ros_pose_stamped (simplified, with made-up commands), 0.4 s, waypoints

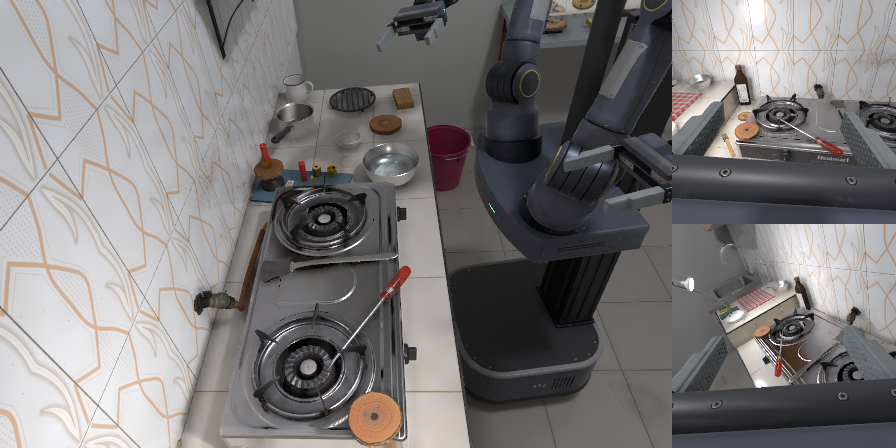R 378 -72 482, 54 82 -15, 79 -56 -25, 110. L 192 430 447, 99 3 -14, 1 -99 -13, 110. Base. Camera 569 955 932, 1 -73 -69, -99 8 -11
right_pose: {position: {x: 0.3780, y: -0.0720, z: 0.4820}, orientation: {x: -0.708, y: -0.272, z: -0.530, w: 0.379}}
right_gripper: {position: 0.1100}
left_pose: {position: {x: 0.1916, y: 0.4300, z: 0.4468}, orientation: {x: -0.755, y: 0.039, z: -0.652, w: 0.052}}
left_gripper: {position: 0.1100}
base: {forward: 0.0000, left: 0.0000, turn_left: 0.000}

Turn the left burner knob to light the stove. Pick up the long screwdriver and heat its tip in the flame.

right_pose: {position: {x: 0.3785, y: -0.0716, z: 0.4820}, orientation: {x: -0.708, y: -0.272, z: -0.530, w: 0.379}}
left_pose: {position: {x: 0.2865, y: 0.4792, z: 0.3460}, orientation: {x: -0.831, y: 0.062, z: -0.550, w: 0.058}}
base: {forward: -0.0001, left: 0.0000, turn_left: 0.000}
